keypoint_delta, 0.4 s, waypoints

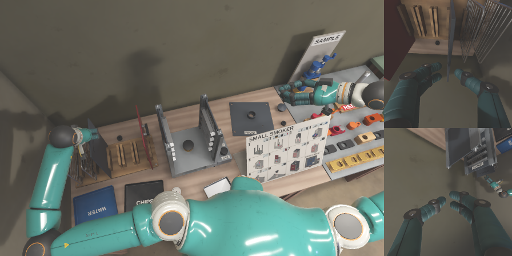R 302 557 469, -72 49 48, -55 1 -83, 6, tips 0 -12 145, 12 11 146, -12 11 147. L -414 801 430, -14 87 48, -96 0 -28, 24, tips 0 21 145, 12 -20 147, -12 -20 147. Base. Camera 1109, 1 86 51, 100 -1 0

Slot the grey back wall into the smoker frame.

R500500500498500496503500504i500500500m500500500 L494534509514500505488500496t500496499i500505499m500504499
